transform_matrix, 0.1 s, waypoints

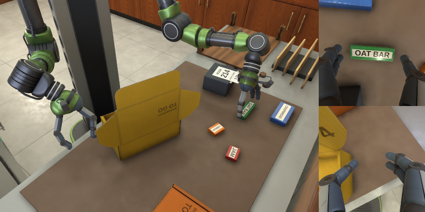R 531 -228 132, 60 2 -80, -2 -100 -3, 59, tips 0 -39 145, 12 37 147, -12 37 147. L 619 404 48, 19 7 -98, 35 -94 0, 125, tips 0 72 145, 12 -70 147, -12 -71 147. Base. Camera 1080 -267 733, -63 36 -68, 50 87 0
right matrix: 0.802 -0.020 0.597 0.531 -0.037 -0.999 0.016 -0.228 0.596 -0.034 -0.802 0.132; gripper: 0.059; thumb: 0.000 -0.039 0.145; index: 0.012 0.037 0.147; middle: -0.012 0.037 0.147
left matrix: 0.917 0.349 0.193 0.619 0.342 -0.937 0.072 0.404 0.206 0.000 -0.979 0.048; gripper: 0.125; thumb: 0.000 0.072 0.145; index: 0.012 -0.070 0.147; middle: -0.012 -0.071 0.147
base: 0.000 0.000 0.000

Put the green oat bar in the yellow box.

right matrix: 0.802 -0.020 0.597 0.530 -0.037 -0.999 0.016 -0.227 0.597 -0.034 -0.802 0.131; gripper: 0.060; index: 0.012 0.038 0.147; middle: -0.012 0.038 0.147
left matrix: 0.917 0.350 0.193 0.621 0.342 -0.937 0.072 0.403 0.206 0.000 -0.979 0.032; gripper: 0.120; thumb: 0.000 0.067 0.147; index: 0.012 -0.067 0.148; middle: -0.012 -0.068 0.148
